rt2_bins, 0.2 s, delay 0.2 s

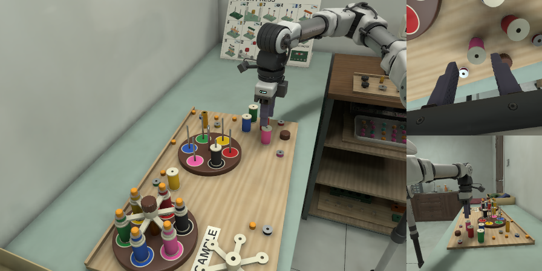R 593 15 105, 0 0 -100, 0 -100 0, 45. Base. Camera 406 742 576, 39 -71 -58, -89 -45 -5

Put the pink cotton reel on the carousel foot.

0 128 128 127 128 128 128 151 128 128 128
